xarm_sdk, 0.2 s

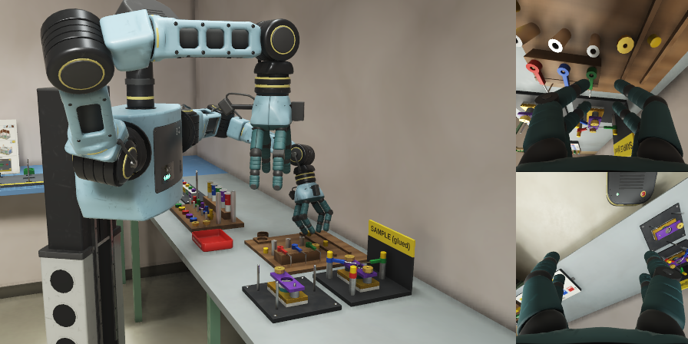R 389 -270 381, 0 0 -100, 0 100 0, 112, tips 19 -66 131, 19 66 131, -19 66 131, -19 -66 131. L 436 349 92, 23 -28 -93, 76 65 0, 32, tips 19 24 131, 19 -24 131, -19 -24 131, -19 24 131. Base. Camera 509 -1156 566, -16 97 -20, 99 16 1
right.set_servo_cartesian([389.2, -270.3, 381.2, 180.0, -0.2, -180.0])
right.set_gripper_position(850)
right.move_thumb(18.6, -65.9, 131.2)
right.move_index(18.6, 65.7, 131.2)
right.move_middle(-18.6, 65.7, 131.2)
right.move_ring(-18.6, -65.7, 131.2)
left.set_servo_cartesian([436.1, 349.2, 92.5, -179.8, 21.5, 130.3])
left.set_gripper_position(242)
left.move_thumb(18.7, 23.9, 131.0)
left.move_index(18.6, -24.1, 131.2)
left.move_middle(-18.6, -24.0, 131.3)
left.move_ring(-18.6, 23.9, 131.2)
base.move(0.0, 0.0, 0.0)

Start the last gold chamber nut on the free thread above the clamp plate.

left.set_servo_cartesian([441.2, 373.5, 90.8, -179.9, 22.5, 157.0])
left.set_gripper_position(243)
left.move_thumb(18.6, 24.7, 131.4)
left.move_index(18.6, -23.8, 131.1)
left.move_middle(-18.6, -23.6, 131.3)
left.move_ring(-18.6, 23.6, 131.3)
base.move(-0.3, 0.1, 0.0)
